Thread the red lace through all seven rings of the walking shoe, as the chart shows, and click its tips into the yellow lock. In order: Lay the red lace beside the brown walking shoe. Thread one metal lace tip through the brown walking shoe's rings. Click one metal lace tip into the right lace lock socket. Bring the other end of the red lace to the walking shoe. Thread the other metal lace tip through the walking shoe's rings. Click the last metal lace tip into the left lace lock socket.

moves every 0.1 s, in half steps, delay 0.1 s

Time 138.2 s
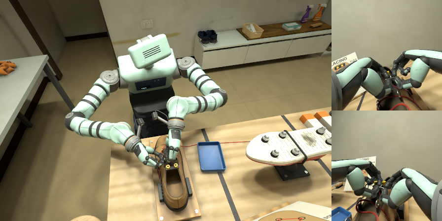C548 R488645317588545486506461408000t515531589i516545591m506537557e383653375 L491644317468581450475544586000t514470591i516458591m505464557e552650403

hold
Ri500498500
hold
Rt500501500
hold
Rt500502500 Li500501499m500500501
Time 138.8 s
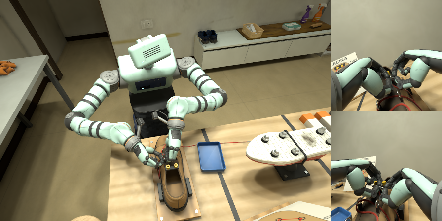C548 R488645317588545486506461408000t515531590i516544591m506537557e383653375 L491644317468581450475544586000t514470591i516458591m505464557e552650403

Lt500502500i499495500m500500502
Lt500506500i498489500m500500504
Ri501498499 Lt500507501i498488500m500500504
Lt500507501i499491500
Lt500504500m500500502
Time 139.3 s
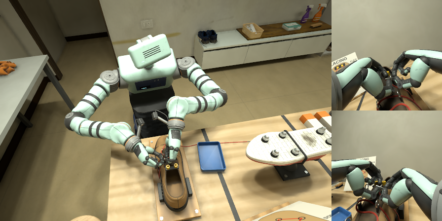C548 R488645317588545486506461408000t515532590i516544591m506537557e383653375 L491644317468581450475544586005t514474591i515449591m506464560e552650403

Ri500498499 Lt500501499
Rt500502499
hold
hold
R494496500 L503494505
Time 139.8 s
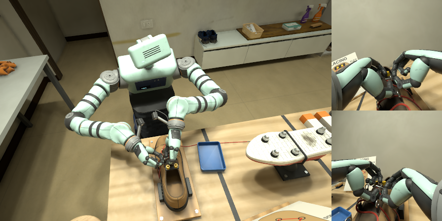C548 R488645317588545486506461408000t515532590i516544591m506537557e383653375 L491644317468581450475544586011t514477590i515444591m506464562e552650403

R482492497 L504486509
R471482493 L505480512
R463468484 L505474512
R451460473498502510500 L505470512
R433456462495506528500 L505468512
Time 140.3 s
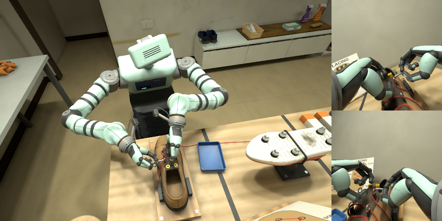C548 R483643315588545486506461408000t515532590i516544592m506537557e379649376 L492642319468580450475544586010t514477590i515444591m506464562e553649403

R420456457492508537500 L505472505500502498500
R416456456491508541500 L505480495499504498500
R416458456491510541500 L506486491499506496500
R419458454491510541500 L507488489501506496500
R421458455493508542500t500503499i500497499 L507486489501506496500
